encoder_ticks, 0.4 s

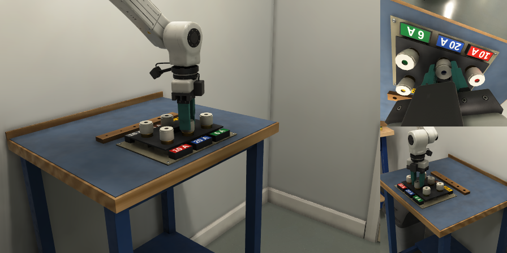R joints -17 100 138 132 -61 -49 62, 539 -98 59, 0 0 -100, 7 100 0, 33. Torso joints 527. Base. Camera 334 826 373, 20 -93 -32, -98 -20 -3
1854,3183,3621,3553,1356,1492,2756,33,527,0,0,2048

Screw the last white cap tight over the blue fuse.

1987,3258,3720,3556,1393,1610,3108,43,528,0,0,2048
